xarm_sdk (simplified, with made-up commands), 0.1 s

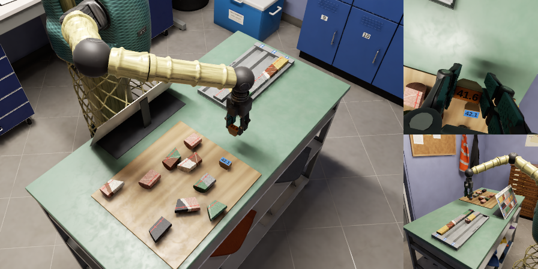R 816 -207 115, 1 -1 -100, 99 -10 1, 43. Base. Camera 1223 -1081 1210, -35 54 -77, 84 54 0
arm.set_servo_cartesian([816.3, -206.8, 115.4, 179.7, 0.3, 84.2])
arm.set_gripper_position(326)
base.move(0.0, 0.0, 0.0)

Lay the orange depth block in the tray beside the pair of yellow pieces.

arm.set_servo_cartesian([793.2, -145.5, 116.4, 180.0, -0.1, 83.8])
arm.set_gripper_position(269)
base.move(0.1, 0.1, 0.0)
